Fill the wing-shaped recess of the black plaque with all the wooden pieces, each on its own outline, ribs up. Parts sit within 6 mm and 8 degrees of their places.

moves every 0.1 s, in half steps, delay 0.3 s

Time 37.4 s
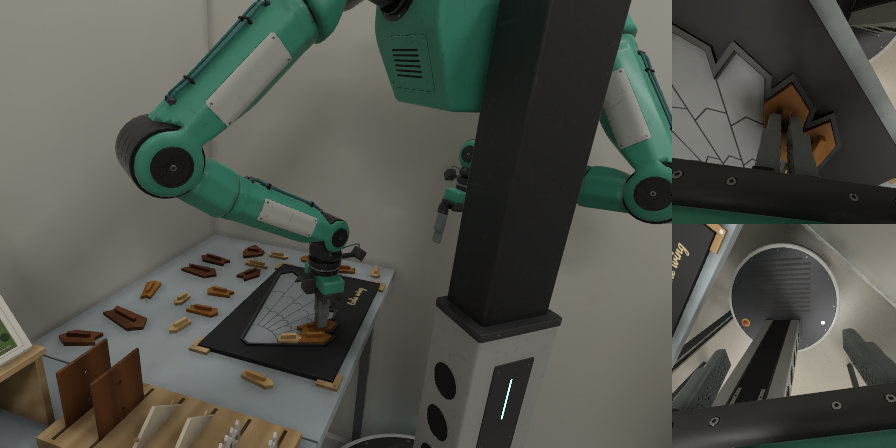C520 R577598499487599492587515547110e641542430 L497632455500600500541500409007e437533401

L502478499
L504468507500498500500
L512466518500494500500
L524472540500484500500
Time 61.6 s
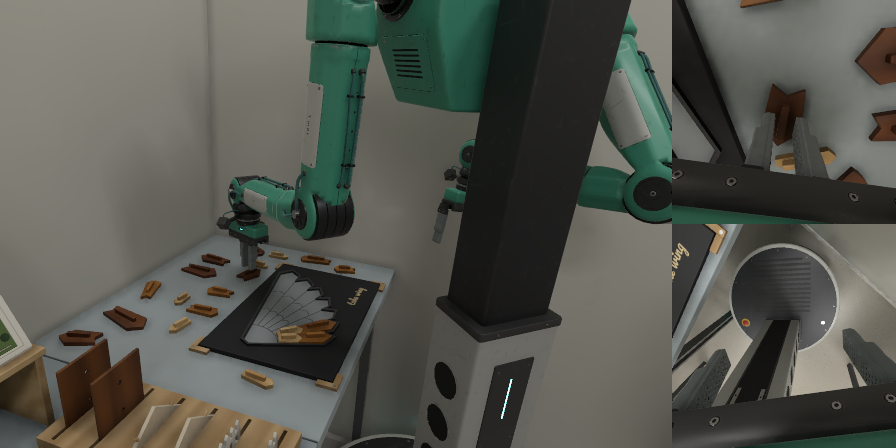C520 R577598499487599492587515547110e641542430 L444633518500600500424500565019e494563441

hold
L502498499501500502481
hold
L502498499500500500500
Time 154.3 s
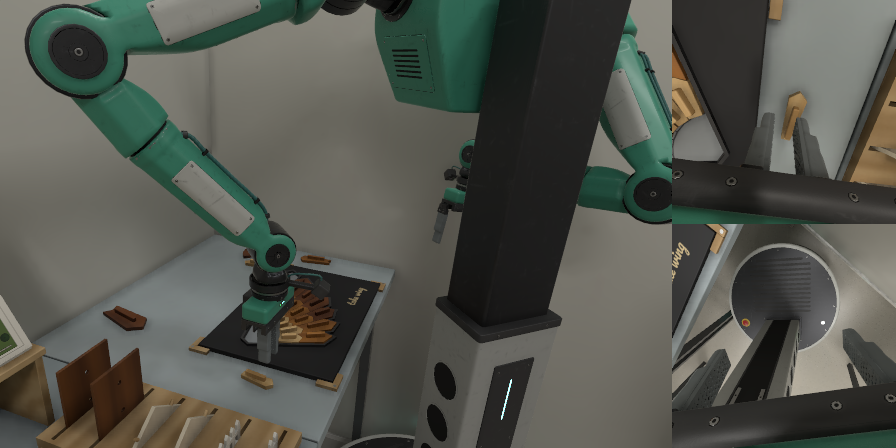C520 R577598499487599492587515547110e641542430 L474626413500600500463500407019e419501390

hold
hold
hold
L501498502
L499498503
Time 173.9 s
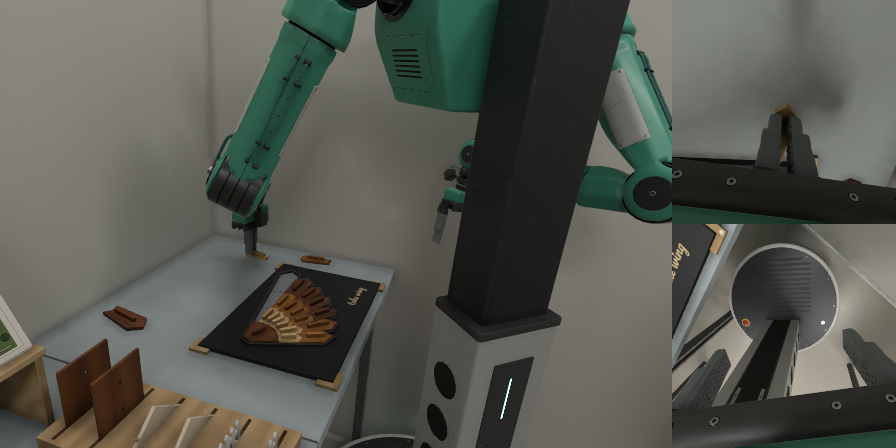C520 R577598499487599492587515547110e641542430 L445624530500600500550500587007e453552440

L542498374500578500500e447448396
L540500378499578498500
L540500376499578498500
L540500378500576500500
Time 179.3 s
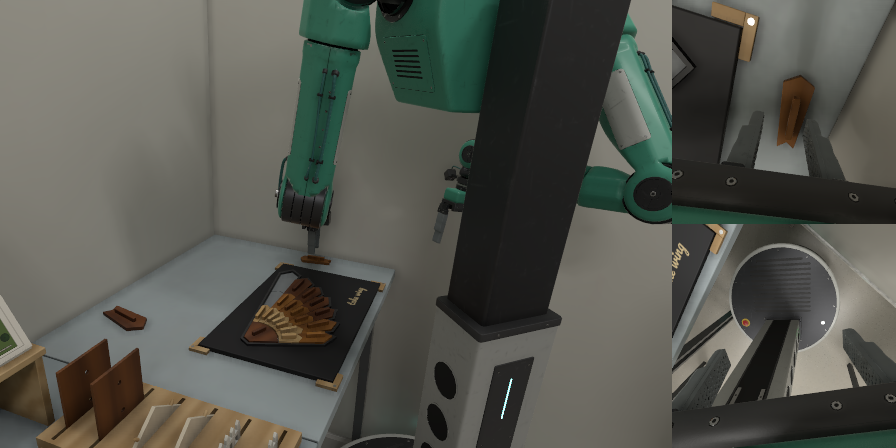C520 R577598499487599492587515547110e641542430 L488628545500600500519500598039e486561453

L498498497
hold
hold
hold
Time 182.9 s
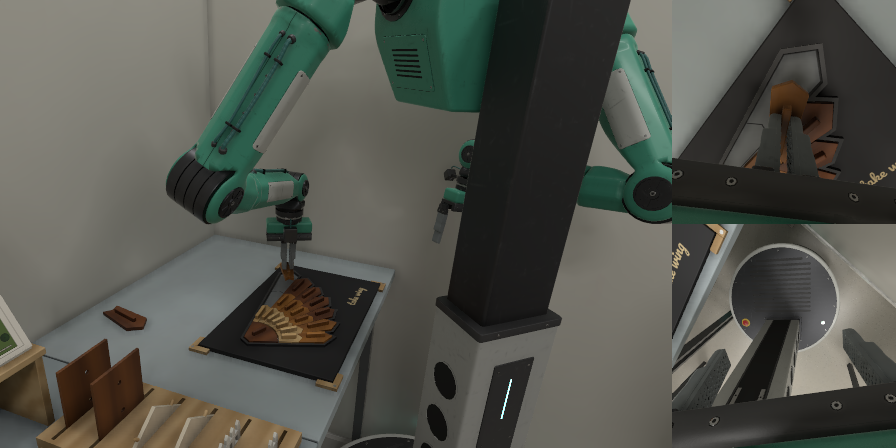C520 R577598499487599492587515547110e641542430 L471623498500600500600500505007e442541412

L496516483
L499504496500502500500
hold
hold
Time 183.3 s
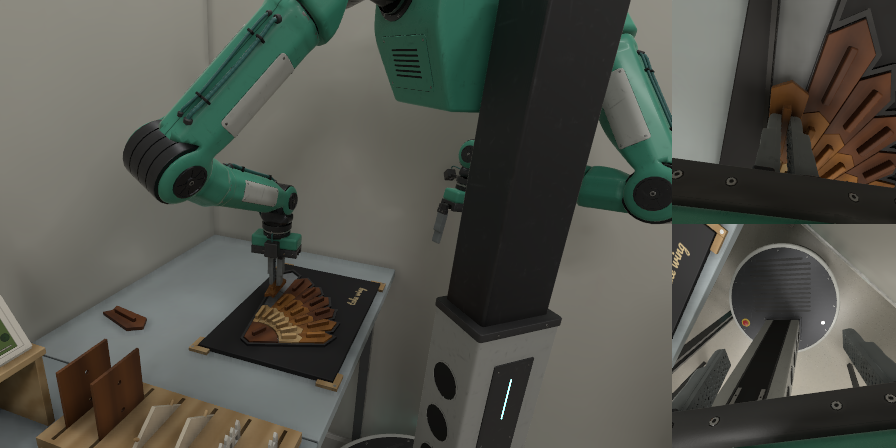C520 R577598499487599492587515547110e641542430 L468627487500600500598500478007e437536408

hold
hold
L504498502
hold
L506500501
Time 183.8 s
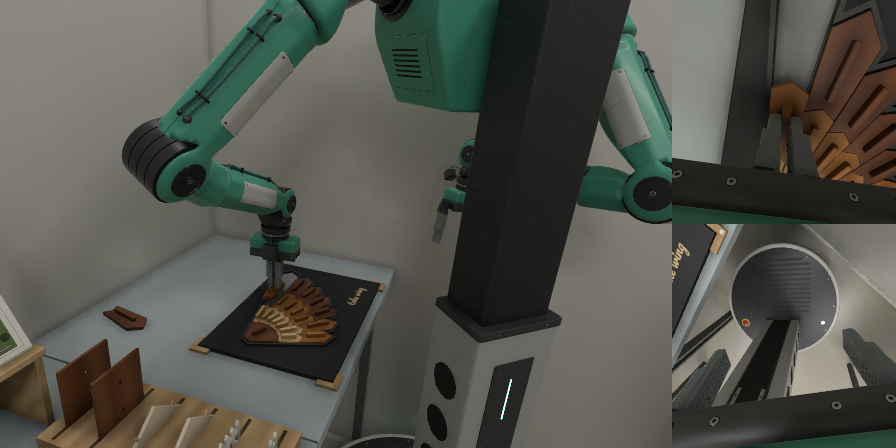C520 R577598499487599492587515547110e641542430 L467628487500600500598500478007e437536408

hold
L502498499
hold
L502502499
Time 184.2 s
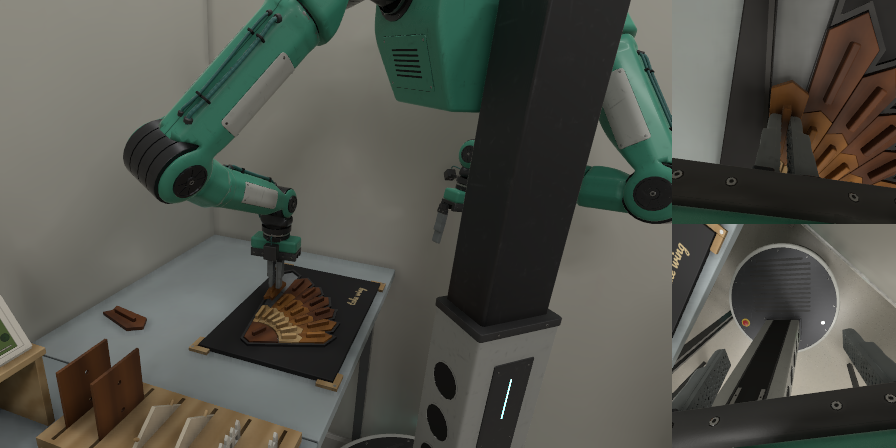C520 R577598499487599492587515547110e641542430 L468628487500600500598500478007e437536408

L503508501
L503514501
L503514501
L500512493
L497506481
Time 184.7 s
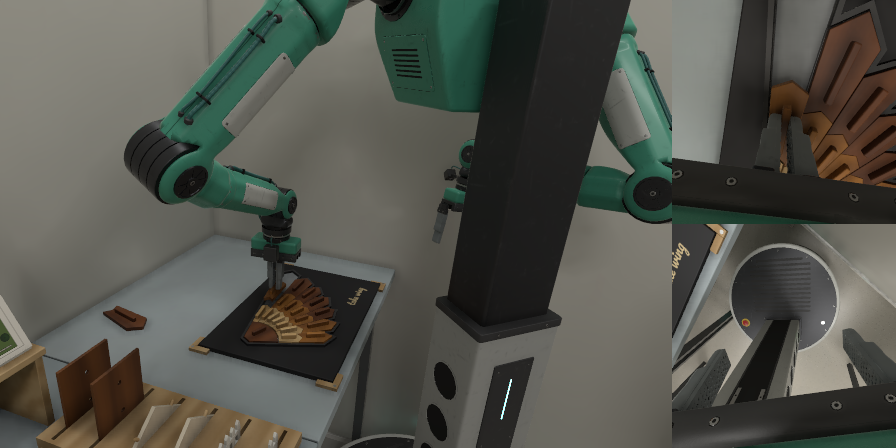C520 R577598499487599492587515547110e641542430 L468629487500600500598500478007e438537409

L496502476
L498502487
L501502497
hold
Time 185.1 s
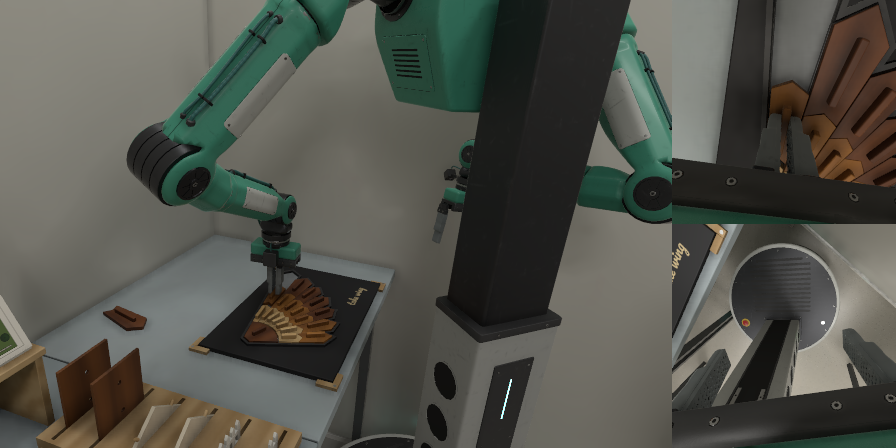C520 R577598499487599492587515547110e641542430 L467632484500600500598500478007e438536407

hold
hold
L503500501500500500510
L502500499500500500504
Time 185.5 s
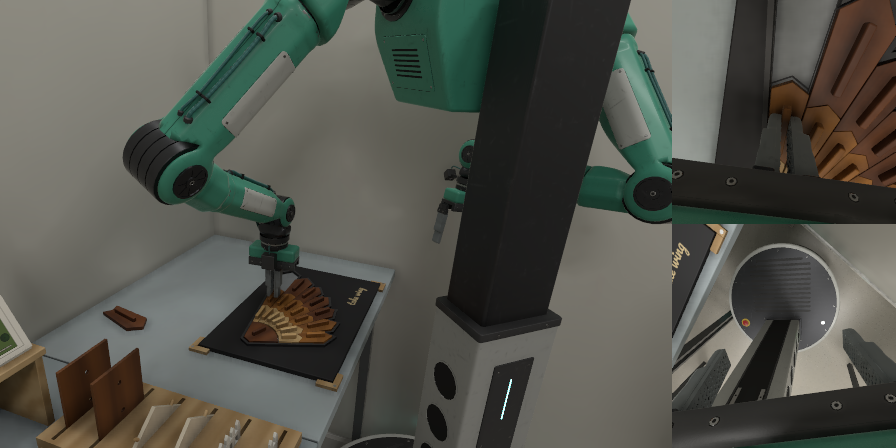C520 R577598499487599492587515547110e641542430 L467632484500600500598500478007e438536407

L500496500
L500484500
L500470500500502500500
L490458495500510500500
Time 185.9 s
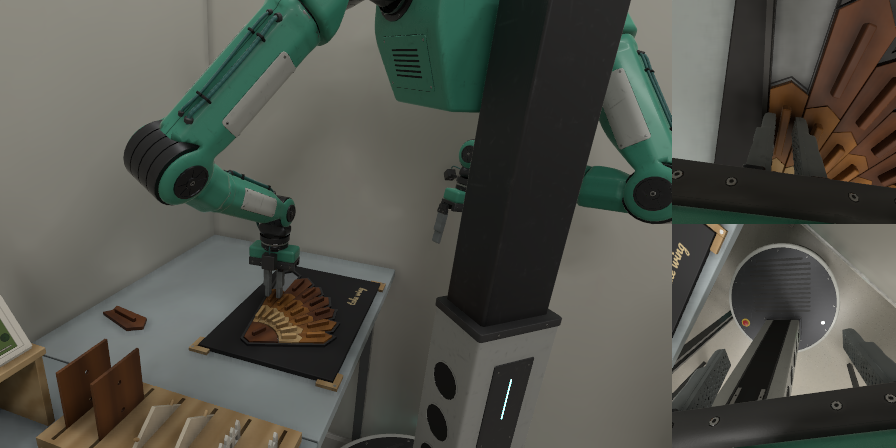C520 R577598499487599492587515547110e641542430 L467632484500600500598500478011e438536407

L476454489500520500500
L451468480500538500500
L428486471500558500508
L405496464500574500500
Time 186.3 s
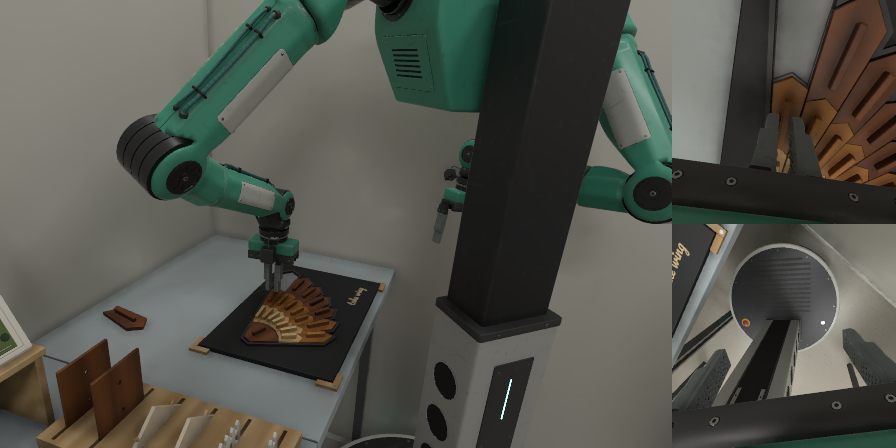C520 R577598499487599492587515547110e641542430 L466625483500600500596500473011e433531405

L393498457500582500500
L386498453500586500500
L387498452500588500500
L387496455500588500500
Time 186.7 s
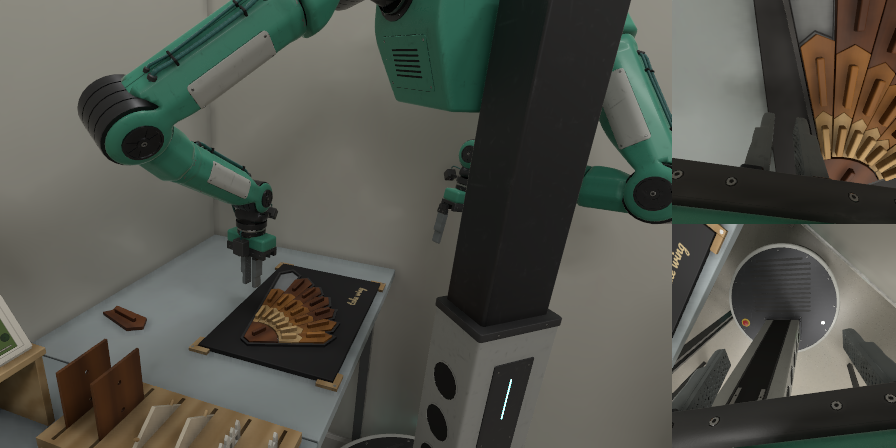C520 R577598499487599492587515547110e641542430 L449623476500600500575500434019e419515405

L387496455501588502500
L388496454501588502500
L391498454498586501500
L399504459498578501500
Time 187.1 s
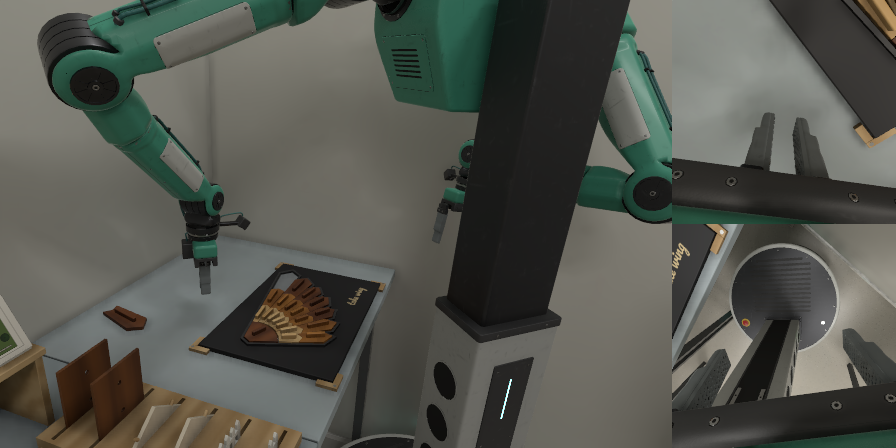C520 R577598499487599492587515547110e641542430 L425623466500600500520500402019e411498406

L419512467500564500500
L444520477501542502500
L466524484499524503500
L486516493
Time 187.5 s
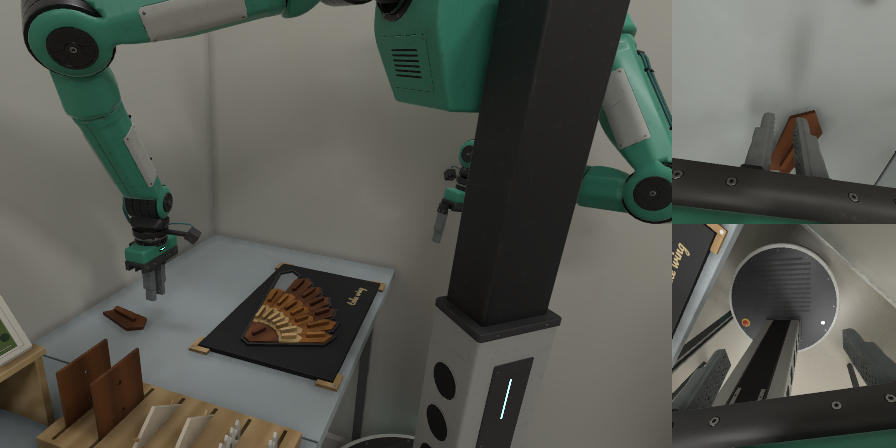C520 R577598499487599492587515547110e641542430 L402624457500600500463500407019e408492407

hold
L503498501500500500500
hold
hold
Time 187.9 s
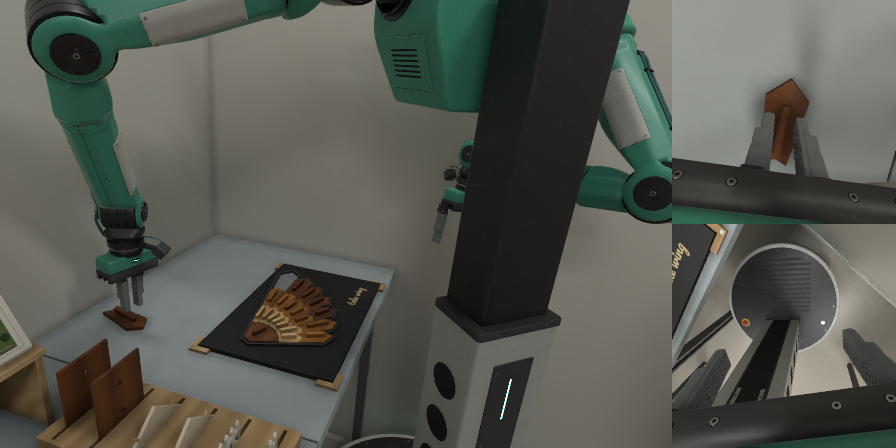C520 R577598499487599492587515547110e641542430 L395628454500600500449500414019e409495407

L502514496500502500500
L501530494500504500500
L502534496500504500500
L502526499
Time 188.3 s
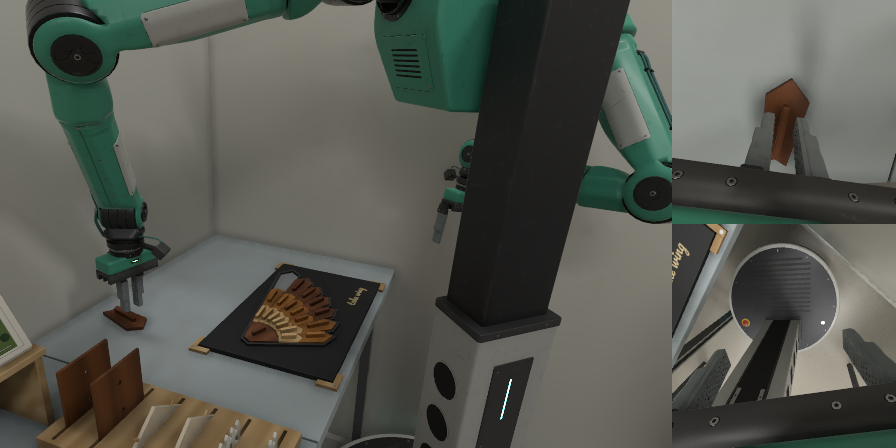C520 R577598499487599492587515547110e641542430 L396629454500600500448500414019e409496407

L502514499
hold
L502498499
L502498499500500500481
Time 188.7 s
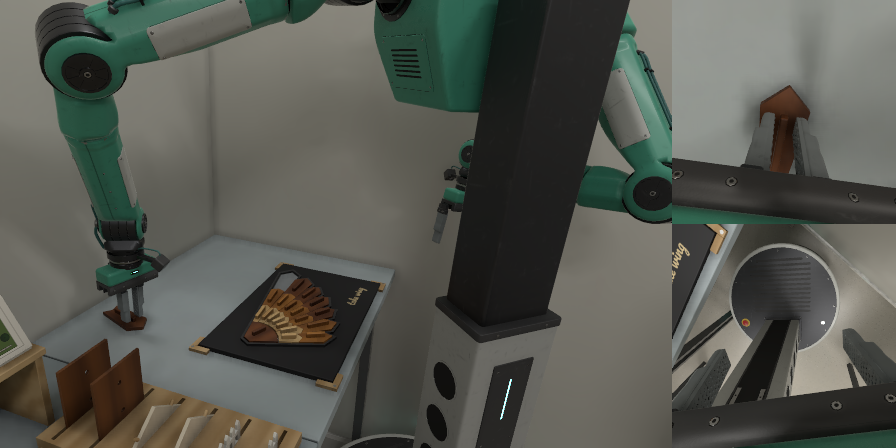C520 R577598499487599492587515547110e641542430 L395635454500600500447500415019e411501409

hold
hold
hold
hold
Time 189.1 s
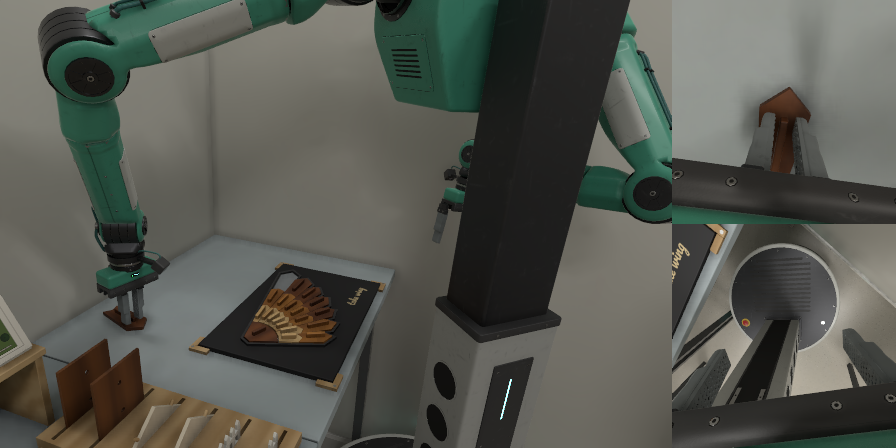C520 R577598499487599492587515547110e641542430 L395636454500600500447500415007e411502409

hold
L502480499500500500506
L503464501
L512452507500494500500
L524450515500484500500
L543456529501470502500
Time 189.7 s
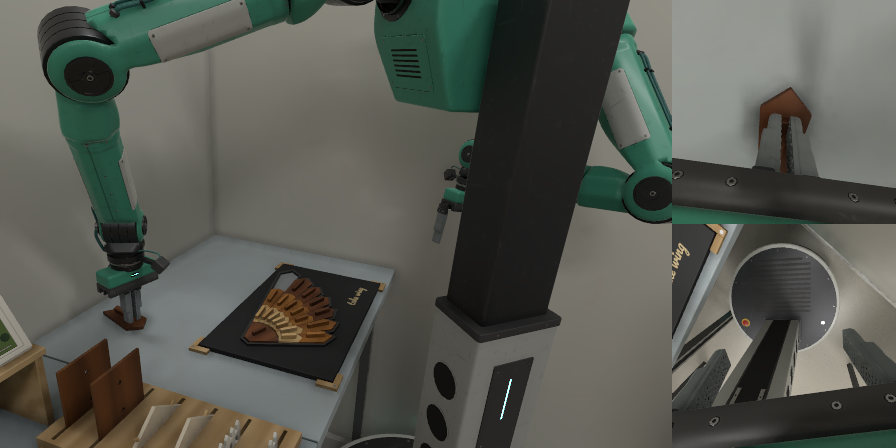C520 R577598499487599492587515547110e641542430 L395632454500600500447500415007e410498408

L562468543500456500500
L579482556500444500500
L590494565502438499500
L595500569502436499500
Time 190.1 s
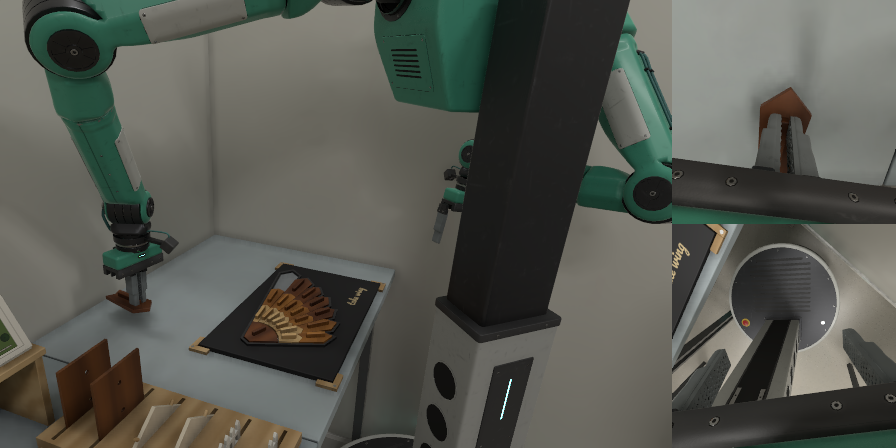C520 R577598499487599492587515547110e641542430 L402624458499600500461500408007e408493407

L595500569500434500500
L595498569500434500500
L598498570500432500500
L596500566500434500500
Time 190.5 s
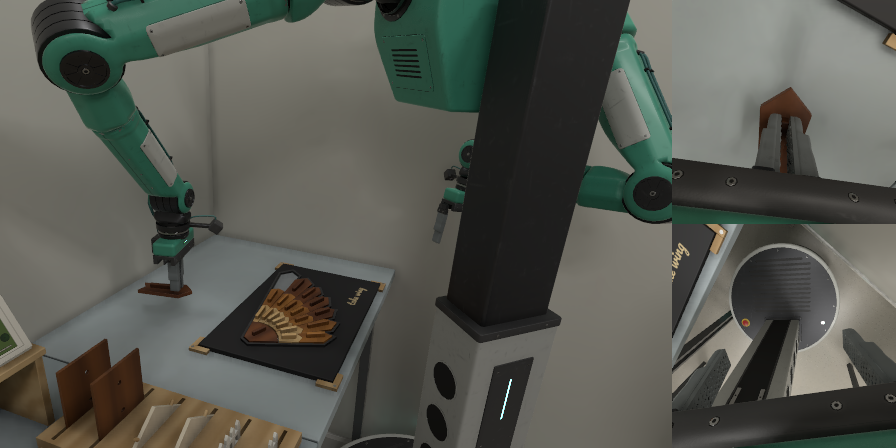C520 R577598499487599492587515547110e641542430 L420623472500600500505500400007e411503409

L596500566500434500500
L595498569500434500500
L598498570500434500500
L598498570500434500500
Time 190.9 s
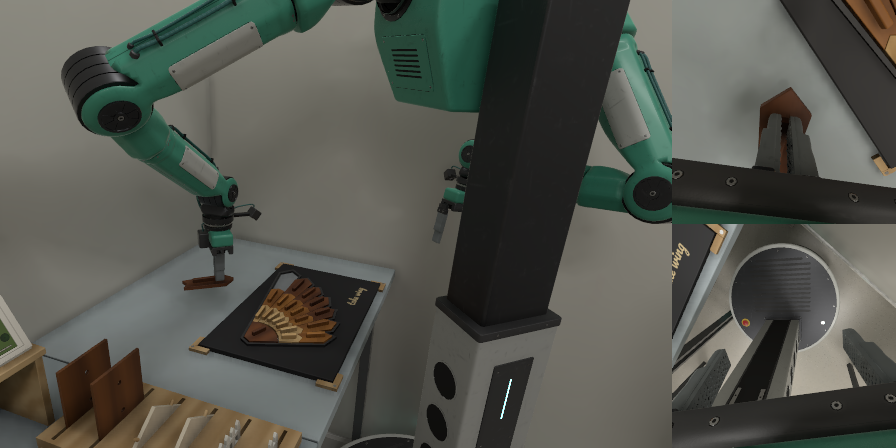C520 R577598499487599492587515547110e641542430 L442623489500600499557500418007e419519414

L593500566501436502500
L586504558500442500500
L572510548500454500500
L551520534500470500500
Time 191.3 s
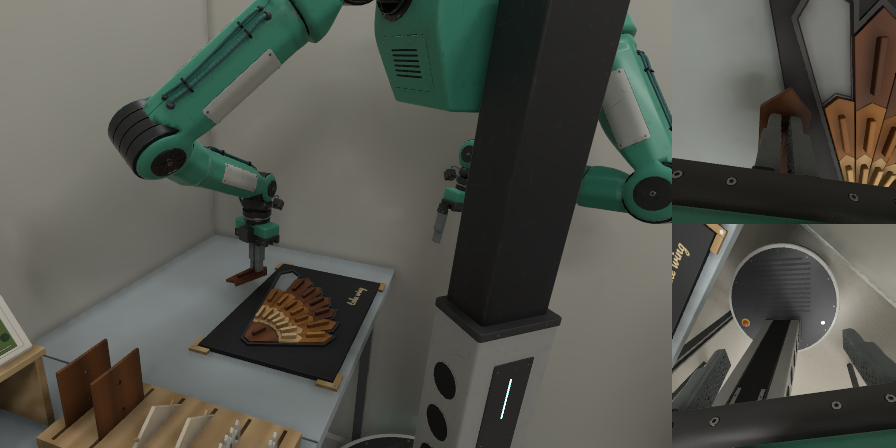C520 R577598499487599492587515547110e641542430 L460623502500600499586499449007e433537422

L532524520503484501500
L515516509
L506504501500498500500
hold
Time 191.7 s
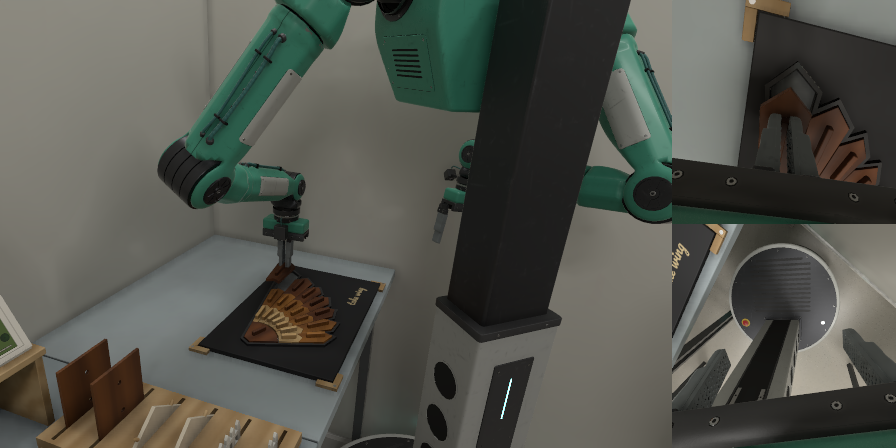C520 R577598499487599492587515547110e641542430 L472626512500600499597500476007e444546429

hold
hold
hold
L501498497
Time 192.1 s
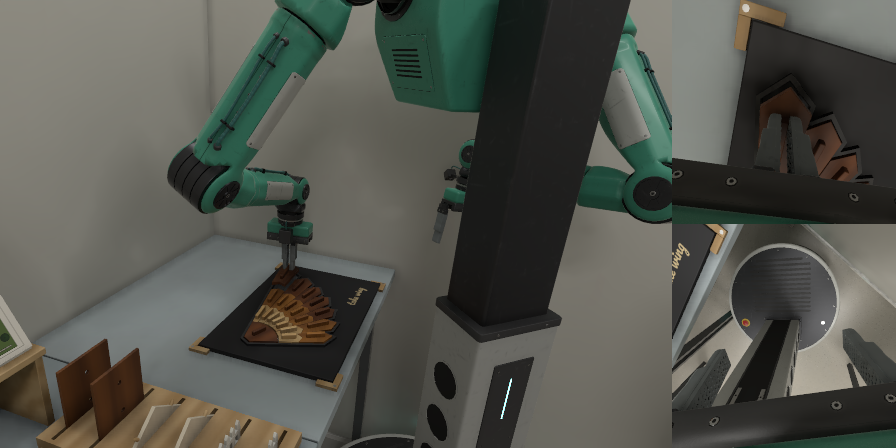C520 R577598499487599492587515547110e641542430 L474628513500600500598500478007e444547429

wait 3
L501502497
L501506497
L502508499
L502508499
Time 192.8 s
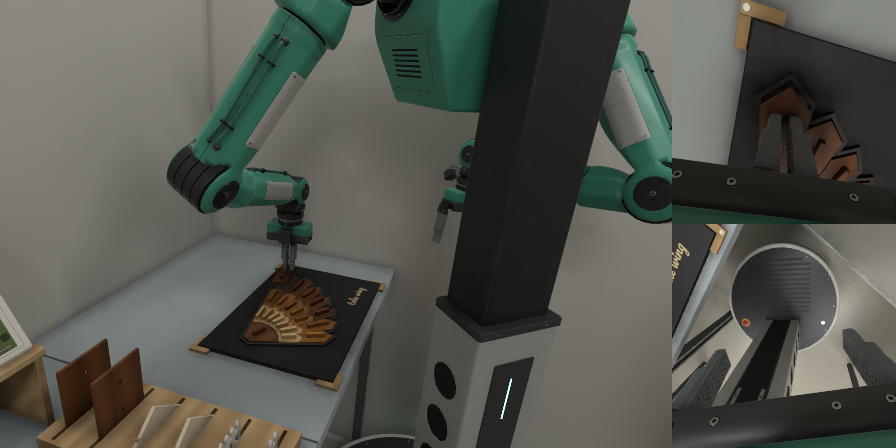C520 R577598499487599492587515547110e641542430 L473628512500600500598500478007e444547429

L502510499
L502512499
L503508498
L503504498
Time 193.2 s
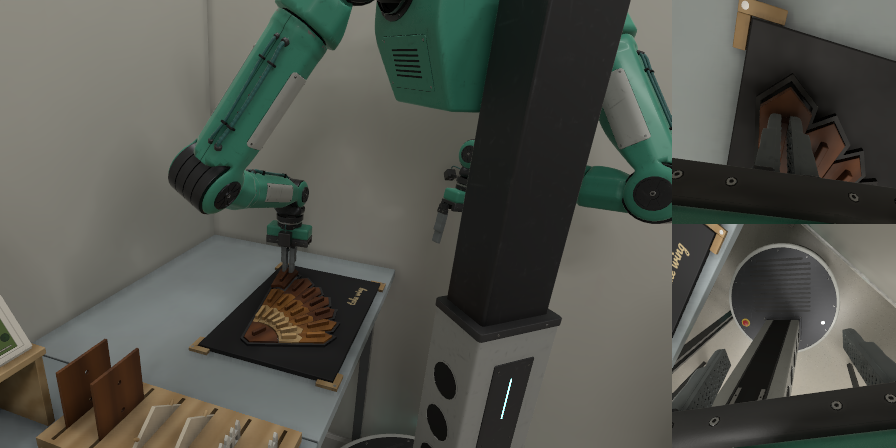C520 R577598499487599492587515547110e641542430 L473630512500600500598500478007e445547429

L503504498
L502504499
hold
hold
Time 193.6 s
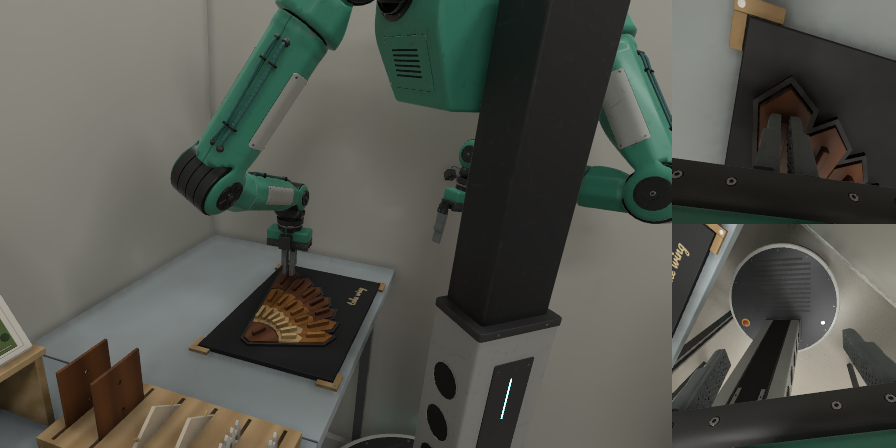C520 R577598499487599492587515547110e641542430 L473632512500600500598500478007e446548429

L502500499500500500510
L502500499500500500504
L502492499
L502476499
L501464494
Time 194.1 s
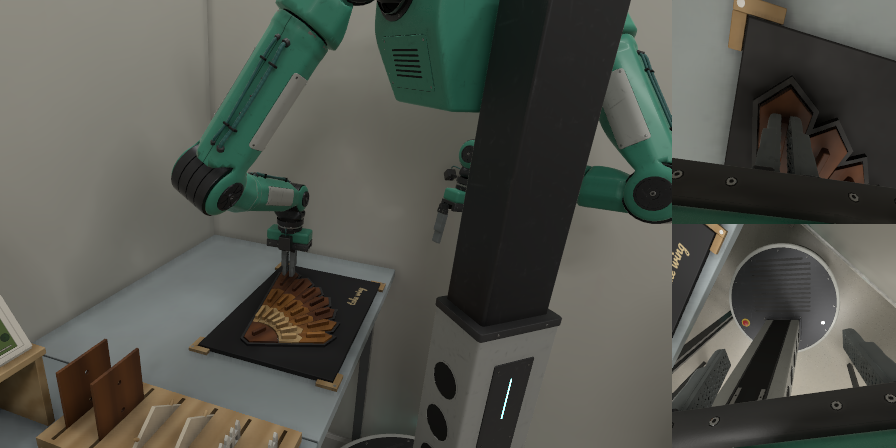C520 R577598499487599492587515547110e641542430 L474632512500600500598500478013e446548429

L501456487
L502448470500500500526
L502438448
L504434430500498500539
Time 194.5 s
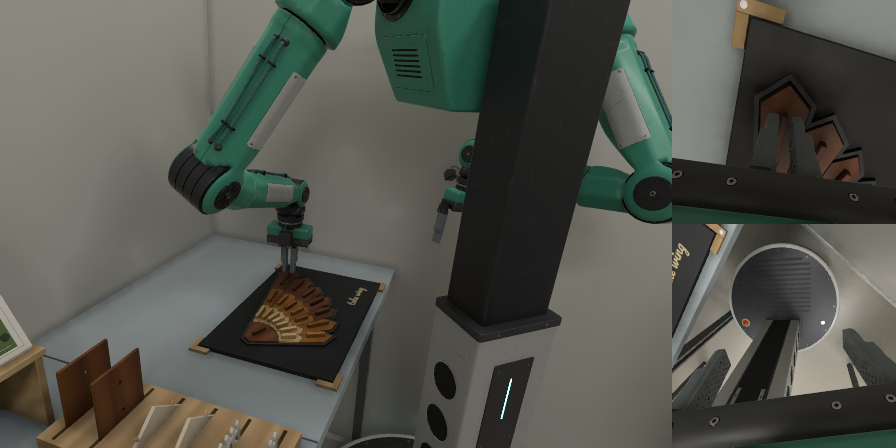C520 R577598499487599492587515547110e641542430 L474626511500600500598500478011e444546427

L506434415
L506436400500500500530
L504440390
L505446380500500500516
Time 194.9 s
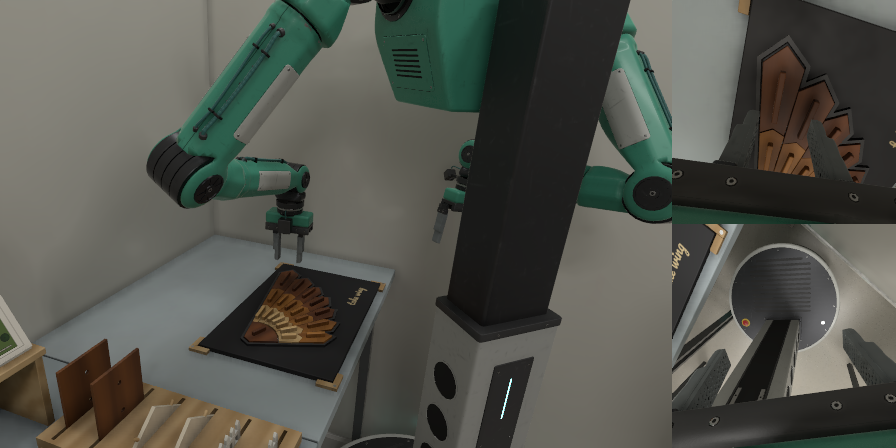C520 R577598499487599492587515547110e641542430 L474612497500600500598500479063e437539415

L506450370
L506458370
L506466374
L506476396
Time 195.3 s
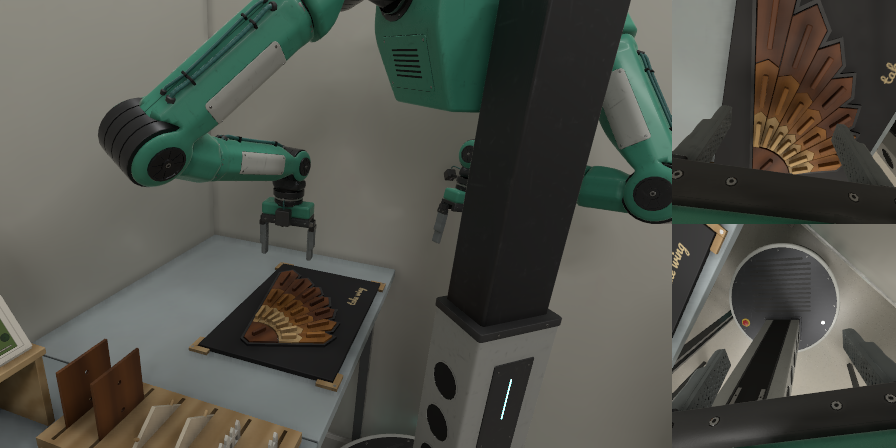C520 R577598499487599492587515547110e641542430 L475600472500600500598500479100e428521397

L505486427
L503492457
L503496483
hold
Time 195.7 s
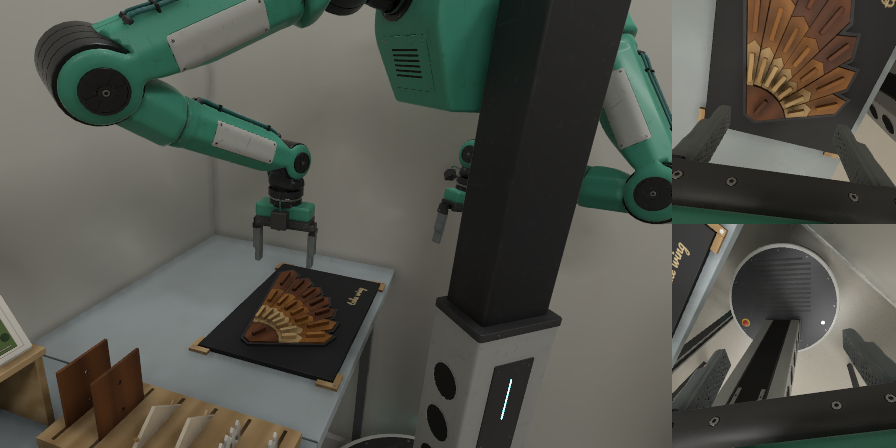C520 R577598499487599492587515547110e641542430 L476595450500600500598500479100e421501388

hold
hold
hold
L501500502
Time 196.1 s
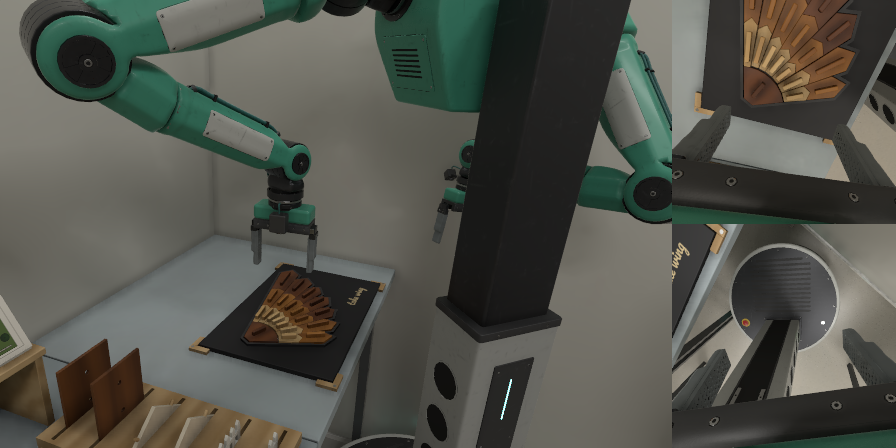C520 R577598499487599492587515547110e641542430 L477595448500600500598500479100e420499387

hold
hold
hold
hold
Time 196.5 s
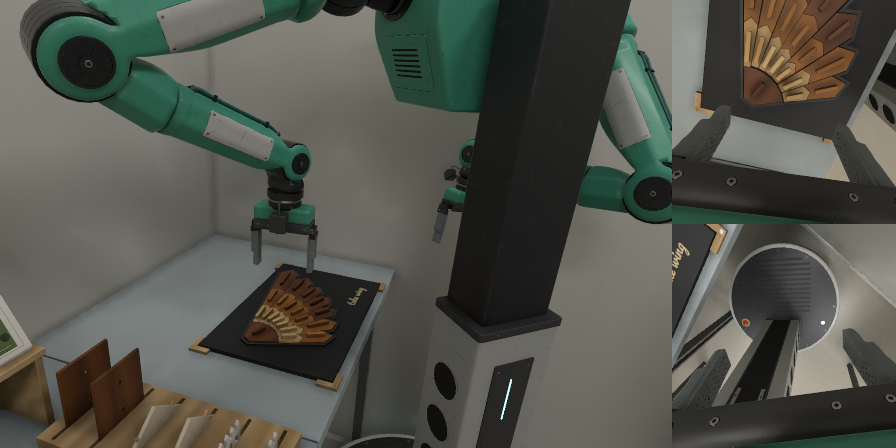C520 R577598499487599492587515547110e641542430 L477595448500600500598500479100e420499387

hold
hold
hold
hold
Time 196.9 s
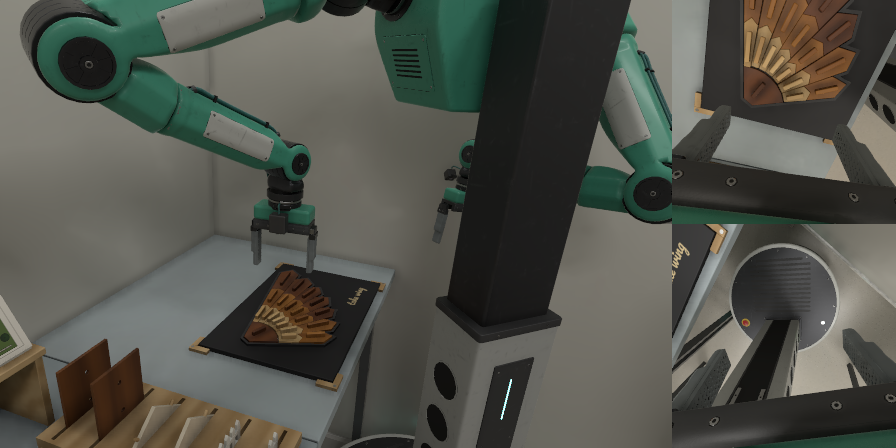C520 R577598499487599492587515547110e641542430 L477595448500600500598500479100e420499387

done
